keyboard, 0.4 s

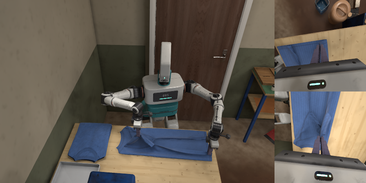R -23 1231 1025, 0 100 -1, -10 -1 -100, 5. L 476 1324 929, 0 100 -1, -10 0 -99, 5. Base. Camera 1387, -2 63 78, 100 3 0

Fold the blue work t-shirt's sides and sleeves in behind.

R> d3 f23 w28 z2 L> d1 f9 w11
